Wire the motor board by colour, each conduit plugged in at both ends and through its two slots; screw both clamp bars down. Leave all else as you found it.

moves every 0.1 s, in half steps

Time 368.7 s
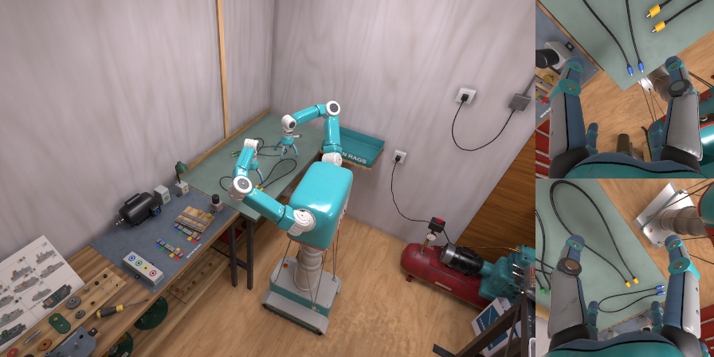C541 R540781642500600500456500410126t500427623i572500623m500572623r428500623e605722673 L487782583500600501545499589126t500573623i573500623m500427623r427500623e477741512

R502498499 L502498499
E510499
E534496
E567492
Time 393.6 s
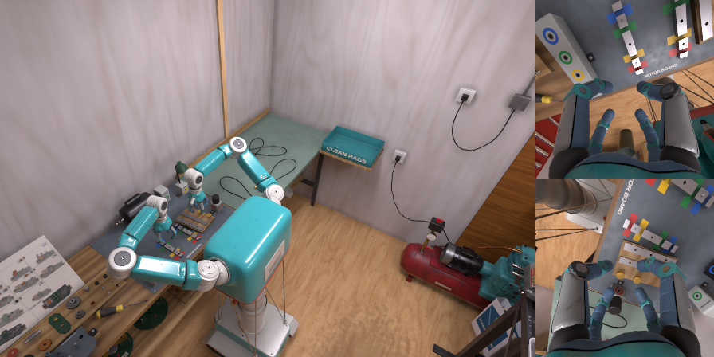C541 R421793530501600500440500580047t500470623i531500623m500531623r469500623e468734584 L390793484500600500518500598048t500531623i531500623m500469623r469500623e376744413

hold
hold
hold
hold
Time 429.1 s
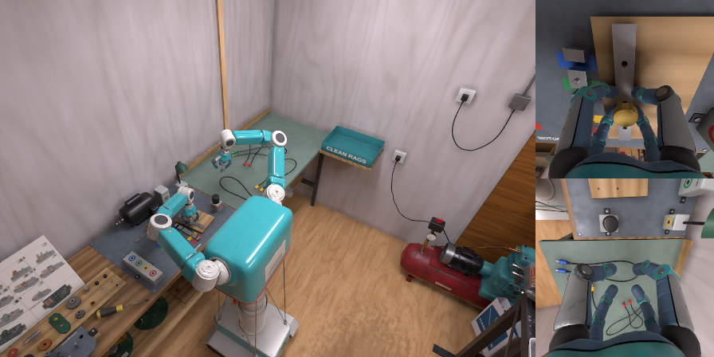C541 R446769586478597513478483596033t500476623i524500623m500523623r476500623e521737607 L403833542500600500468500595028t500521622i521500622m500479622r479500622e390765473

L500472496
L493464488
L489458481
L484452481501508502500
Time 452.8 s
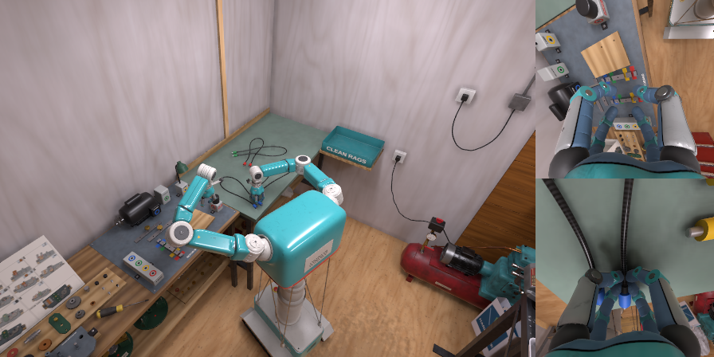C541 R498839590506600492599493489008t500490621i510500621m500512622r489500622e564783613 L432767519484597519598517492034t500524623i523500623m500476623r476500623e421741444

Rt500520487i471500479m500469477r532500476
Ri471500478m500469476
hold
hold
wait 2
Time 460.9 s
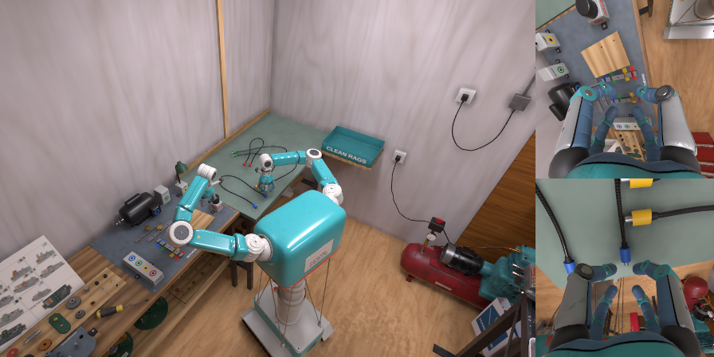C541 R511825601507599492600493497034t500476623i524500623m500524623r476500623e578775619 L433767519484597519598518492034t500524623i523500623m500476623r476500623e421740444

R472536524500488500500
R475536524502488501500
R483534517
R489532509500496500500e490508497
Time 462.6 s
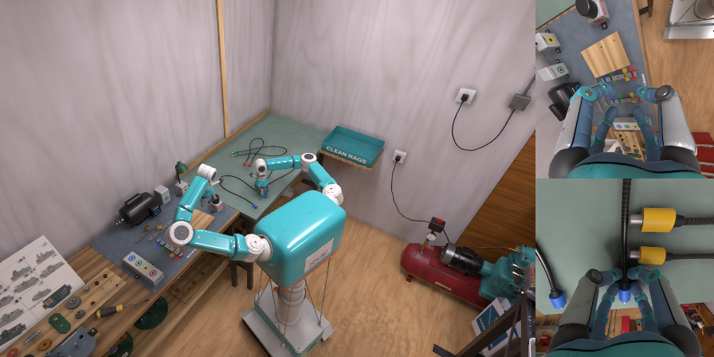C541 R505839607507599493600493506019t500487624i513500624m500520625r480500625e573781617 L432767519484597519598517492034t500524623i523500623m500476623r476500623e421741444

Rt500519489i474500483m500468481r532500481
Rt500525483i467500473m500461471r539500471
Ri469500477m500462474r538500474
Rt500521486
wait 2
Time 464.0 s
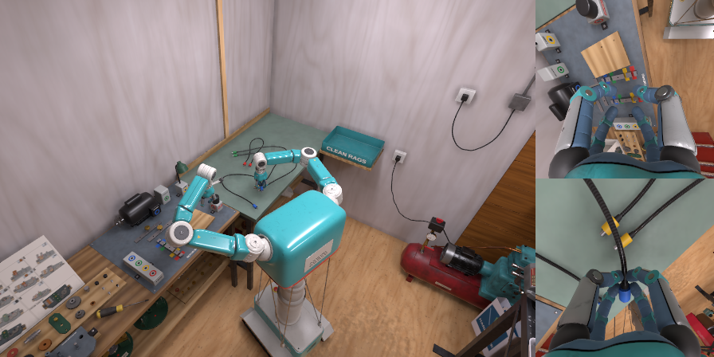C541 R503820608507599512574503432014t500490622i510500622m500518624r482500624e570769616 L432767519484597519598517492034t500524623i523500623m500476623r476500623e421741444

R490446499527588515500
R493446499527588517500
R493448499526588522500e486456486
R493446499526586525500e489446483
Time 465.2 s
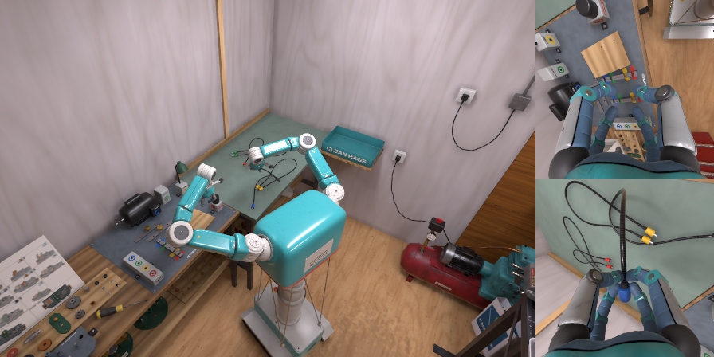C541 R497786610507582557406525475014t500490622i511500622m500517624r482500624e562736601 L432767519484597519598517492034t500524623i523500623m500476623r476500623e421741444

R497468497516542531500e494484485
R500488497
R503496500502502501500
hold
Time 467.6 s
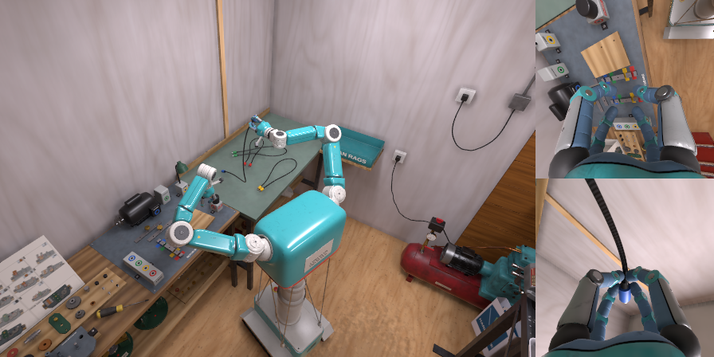C541 R488709613434497575502400497014t500490622i511500622m500518624r482500624e592717596 L432767519484597519598517492034t500524623i523500623m500476623r476500623e421741444

R499412502508480559500e509520521
R497416500503484562500e490522521
R497422500500486562500e476520516
R497428500499490554500e471514510
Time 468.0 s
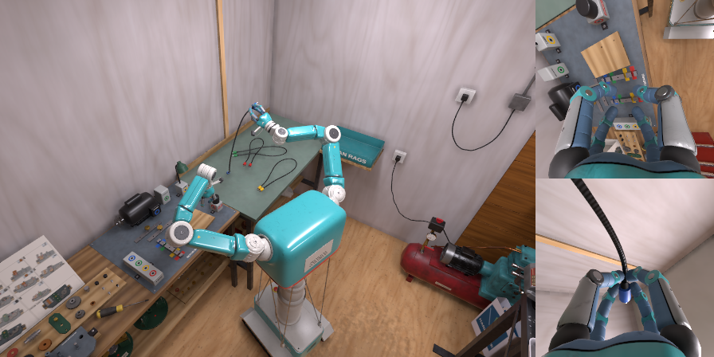C541 R488693613433467566542409497014t500490622i511500622m500518624r482500624e591721600 L432767519484597519598518492034t500524623i523500623m500476623r476500623e421741444

R498434499499494541500e472506502
R501442496501496524500e480498496
R503450497501498508500e492492491
R503454497e496488489
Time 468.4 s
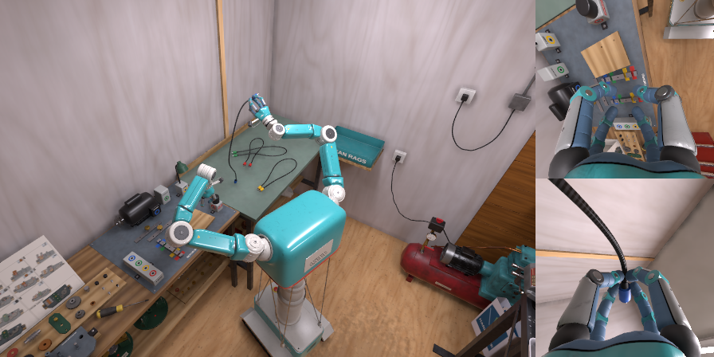C541 R487678613441451563564423500014t500490622i511500622m500518624r482500624e587721599 L432767519484597519598517492034t500524623i523500623m500476623r476500623e421741444

R503456497e495488488
R501462498e496490489
R501468498e495492491
R503472497e496492492
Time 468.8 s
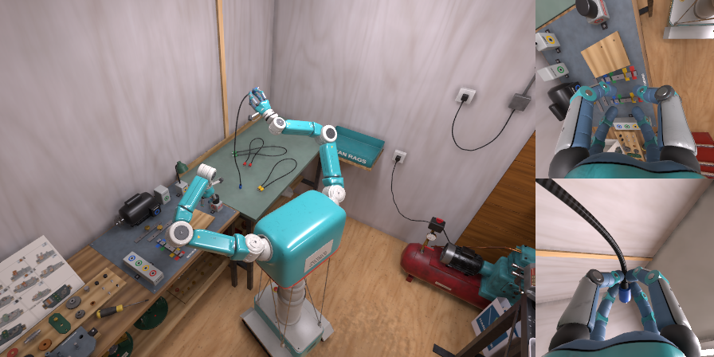C541 R487671613441451564564423500014t500490622i511500622m500518624r482500624e586719596 L432767519484597519598517492034t500524623i523500623m500476623r476500623e421741444

R503478497e497494495
R501480498e497494495
R501480498
R501480498
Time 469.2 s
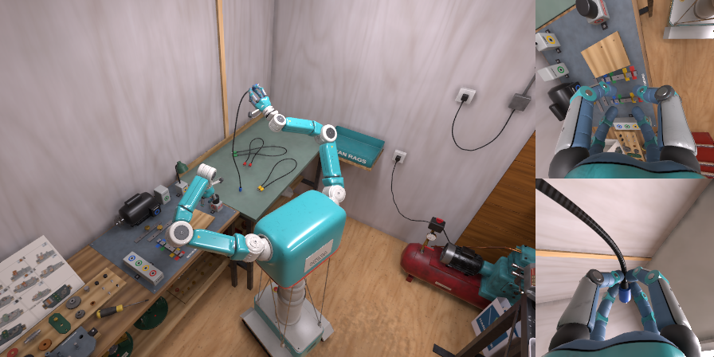C541 R487666613441451564563423500014t500490622i511500622m500518624r482500624e585717595 L432767519484597519598517492034t500524623i523500623m500476623r476500623e421741444

R503478497
R503474497
R503470497
R501458498
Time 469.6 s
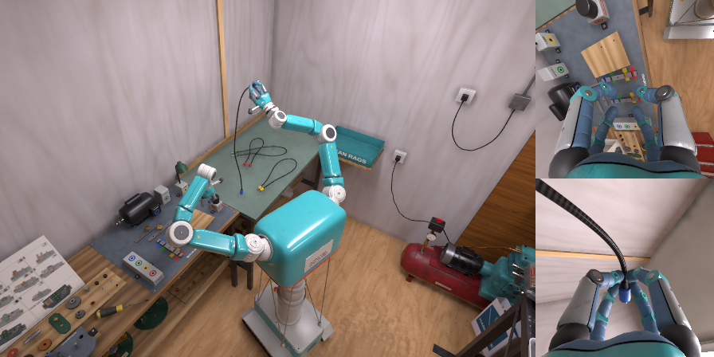C541 R487661613440451564563423500014t500490622i511500622m500517624r482500624e584716593 L432767519484597519598517492034t500524623i523500623m500476623r476500623e421741444

R501446498
R503440497500500503500e486480473
R503442497
R503460497
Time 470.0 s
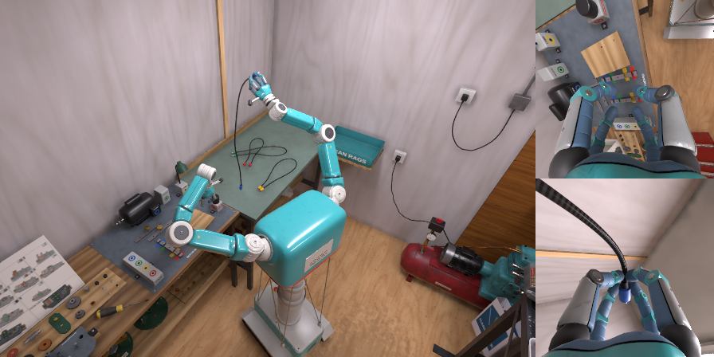C541 R487649613441450564564423499014t500490622i511500622m500517624r482500624e580712588 L432767519484597519598518492034t500524623i523500623m500476623r476500623e421741444

R501484498
R501494498
R501496498500500500500
hold
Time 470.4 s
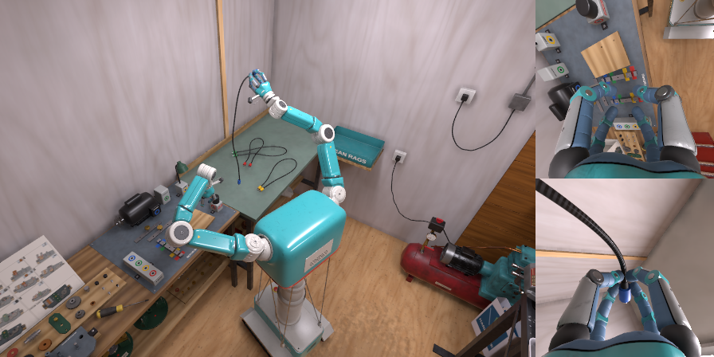C541 R487647613441450564564423500014t500490622i511500622m500517624r482500624e580712587 L432767519484597519598517492034t500524623i523500623m500476623r476500623e421741444

hold
hold
hold
hold
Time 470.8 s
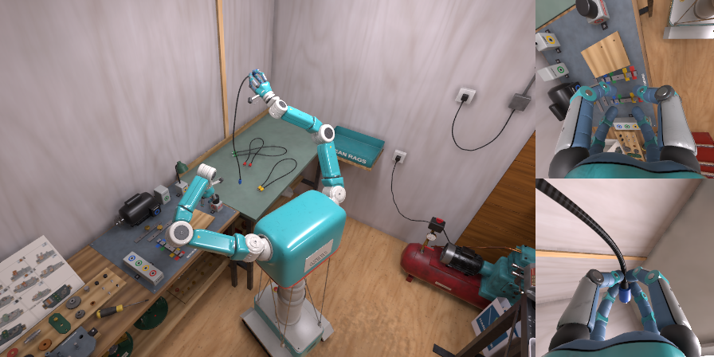C541 R487647613441450564564423500014t500490622i511500622m500517624r482500624e580712587 L432767519484597519598517492034t500524623i523500623m500476623r476500623e421741444

hold
hold
hold
hold
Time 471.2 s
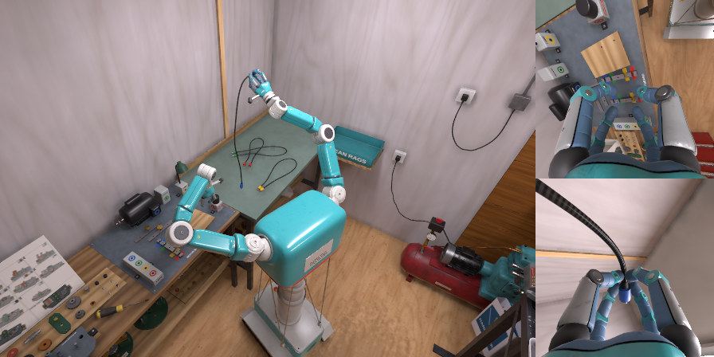C541 R487647613441450564564423500014t500490622i511500622m500517624r482500624e580712587 L432767519484597519598517492034t500524623i523500623m500476623r476500623e421741444

hold
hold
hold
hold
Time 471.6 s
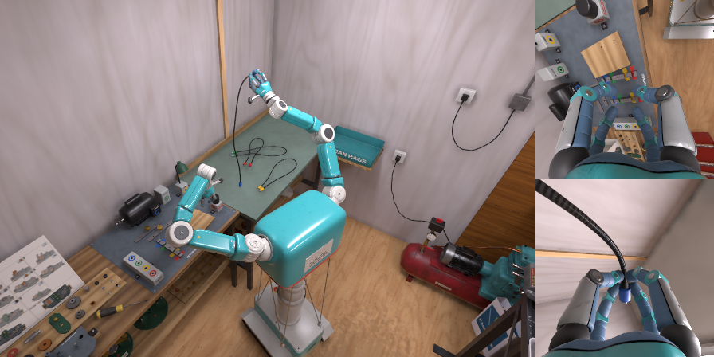C541 R487647613441450564564423500014t500490622i511500622m500517624r482500624e580712587 L432767519484597519598517492034t500524623i523500623m500476623r476500623e421741444

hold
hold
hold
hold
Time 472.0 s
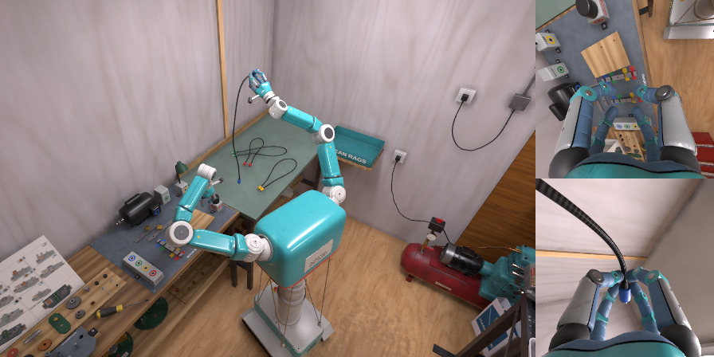C541 R487647613441450564564423500014t500490622i511500622m500517624r482500624e580712587 L432767519484597519598517492034t500524623i523500623m500476623r476500623e421741444

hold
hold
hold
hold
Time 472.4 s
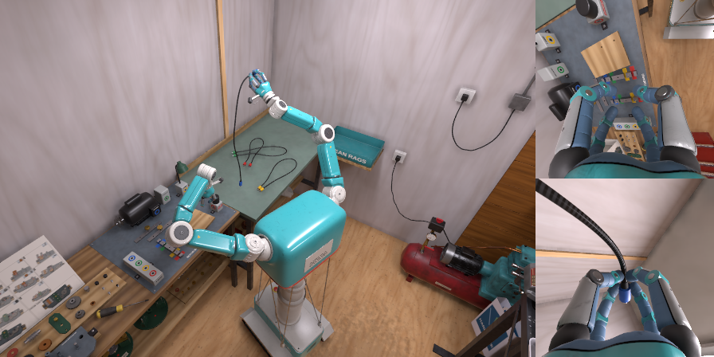C541 R487647613441450564564423500014t500490622i511500622m500517624r482500624e580712587 L432767519484597519598517492034t500524623i523500623m500476623r476500623e421741444

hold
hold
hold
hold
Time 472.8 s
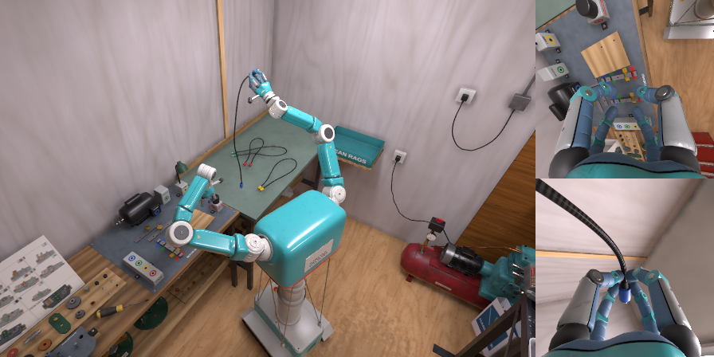C541 R487647613441450564564423500014t500490622i511500622m500517624r482500624e580712587 L432767519484597519598517492034t500524623i523500623m500476623r476500623e421741444

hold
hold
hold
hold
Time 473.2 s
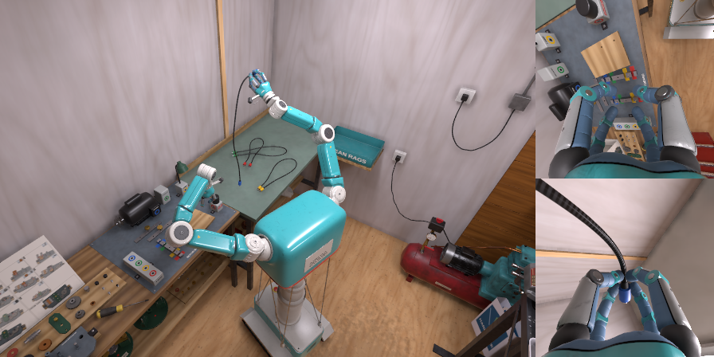C541 R487647613441450564564423500014t500490622i511500622m500517624r482500624e580712587 L432767519484597519598517492034t500524623i523500623m500476623r476500623e421741444

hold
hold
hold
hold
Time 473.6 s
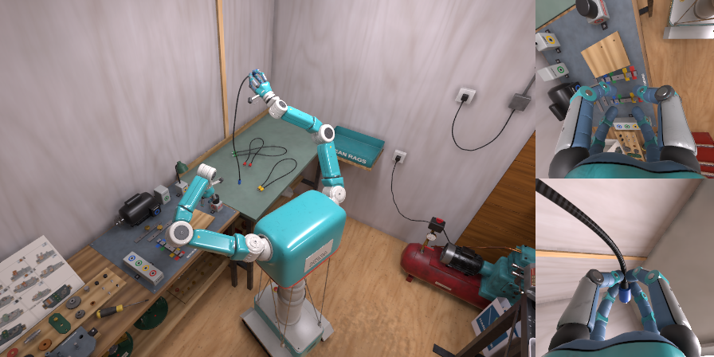C541 R487647613441450564564423500014t500490622i511500622m500517624r482500624e580712587 L432767519484597519598517492034t500524623i523500623m500476623r476500623e421741444

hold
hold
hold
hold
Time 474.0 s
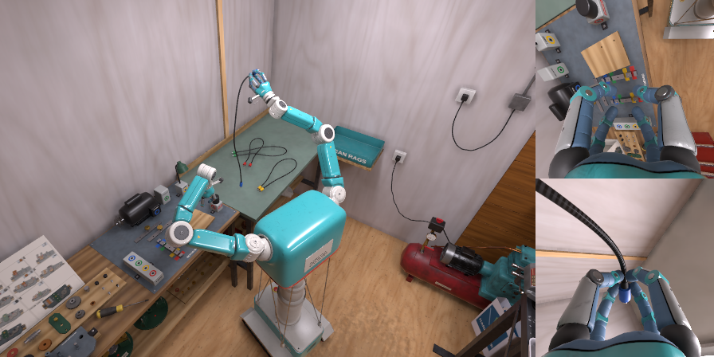C541 R487647613441450564564423500014t500490622i511500622m500517624r482500624e580712587 L432767519484597519598517492034t500524623i523500623m500476623r476500623e421741444

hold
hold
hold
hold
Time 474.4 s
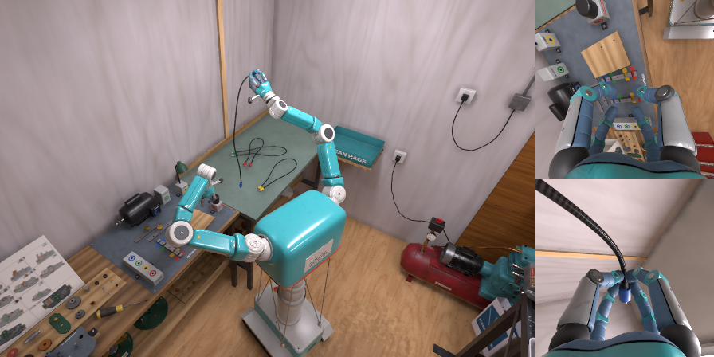C541 R487647613441450564564423500014t500490622i511500622m500517624r482500624e580712587 L432767519484597519598517492034t500524623i523500623m500476623r476500623e421741444

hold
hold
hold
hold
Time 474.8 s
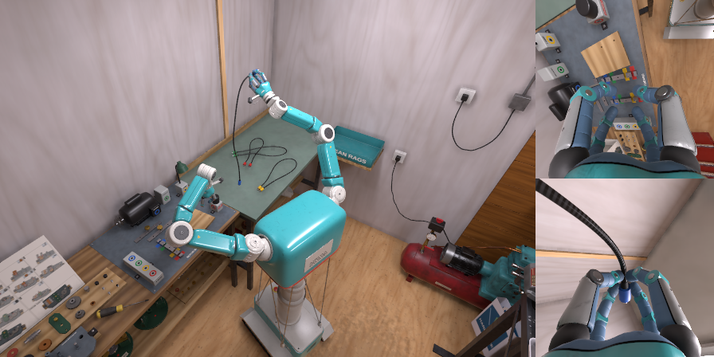C541 R487647613441450564564423500014t500490622i511500622m500517624r482500624e580712587 L432767519484597519598517492034t500524623i523500623m500476623r476500623e421741444

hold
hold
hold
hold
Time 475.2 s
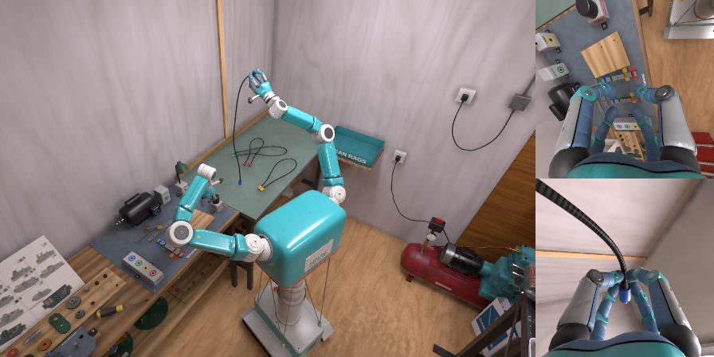C541 R487647613441450564564423500014t500490622i511500622m500517624r482500624e580712587 L432767519484597519598517492034t500524623i523500623m500476623r476500623e421741444

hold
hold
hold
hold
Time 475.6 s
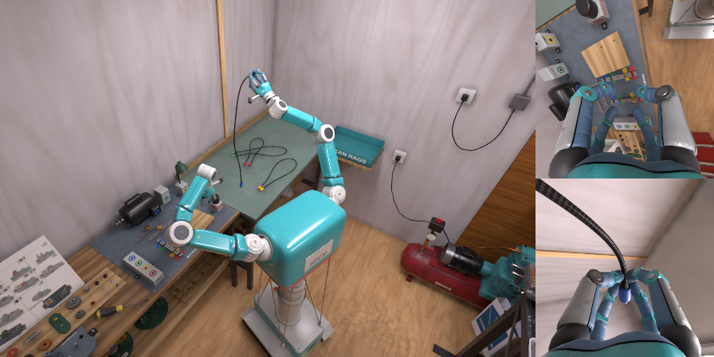C541 R487647613441450564564423500014t500490622i511500622m500517624r482500624e580712587 L432767519484597519598517492034t500524623i523500623m500476623r476500623e421741444

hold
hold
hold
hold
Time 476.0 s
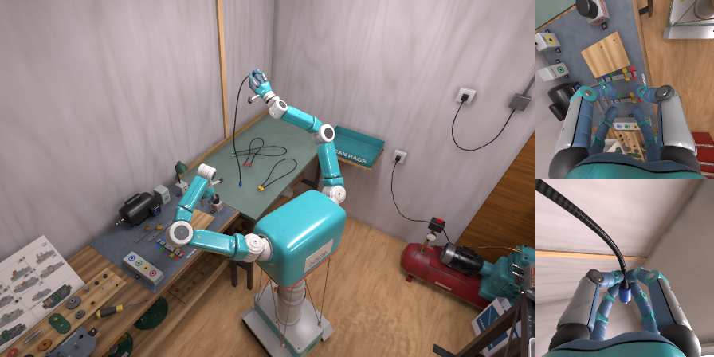C541 R487647613441450564564423500014t500490622i511500622m500517624r482500624e580712587 L432767519484597519598517492034t500524623i523500623m500476623r476500623e421741444

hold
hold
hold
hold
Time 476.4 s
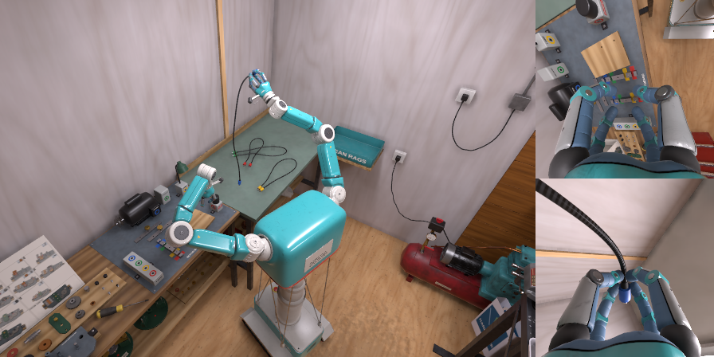C541 R487647613441450564564423500014t500490622i511500622m500517624r482500624e580712587 L432767519484597519598517492034t500524623i523500623m500476623r476500623e421741444

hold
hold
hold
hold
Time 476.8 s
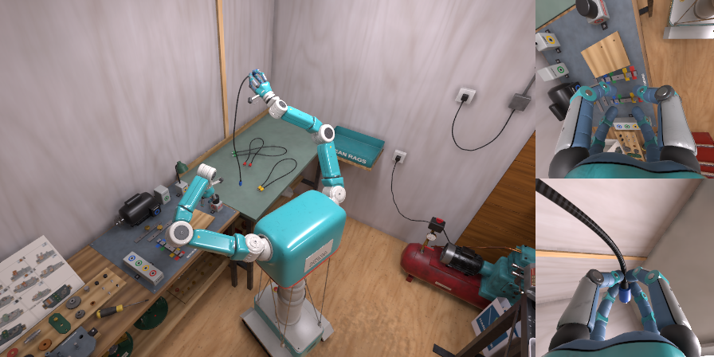C541 R487647613441450564564423500014t500490622i511500622m500517624r482500624e580712587 L432767519484597519598517492034t500524623i523500623m500476623r476500623e421741444

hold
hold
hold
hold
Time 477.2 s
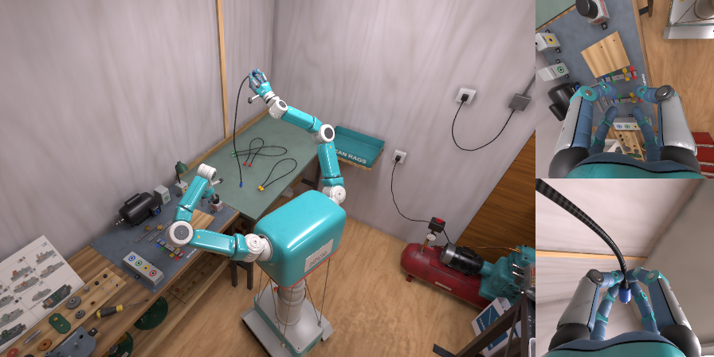C541 R487647613441450564564423500014t500490622i511500622m500517624r482500624e580712587 L432767519484597519598517492034t500524623i523500623m500476623r476500623e421741444

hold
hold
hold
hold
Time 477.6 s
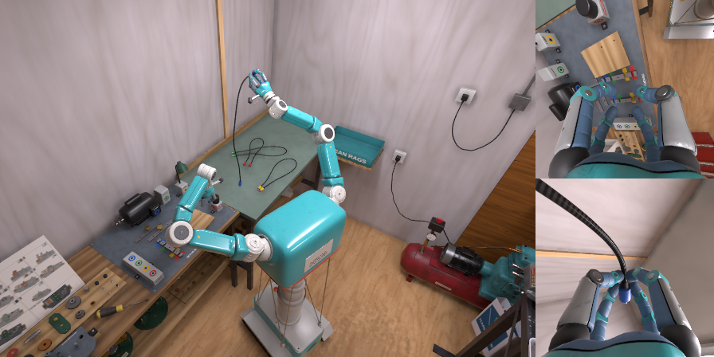C541 R487647613441450564564423500014t500490622i511500622m500517624r482500624e580712587 L432767519484597519598517492034t500524623i523500623m500476623r476500623e421741444

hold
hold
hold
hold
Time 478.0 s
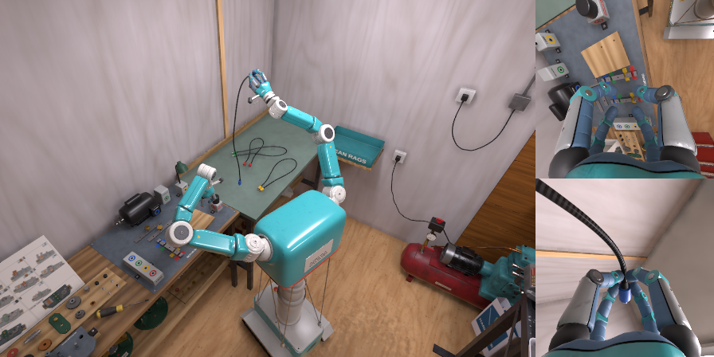C541 R487647613441450564564423500014t500490622i511500622m500517624r482500624e580712587 L432767519484597519598517492034t500524623i523500623m500476623r476500623e421741444

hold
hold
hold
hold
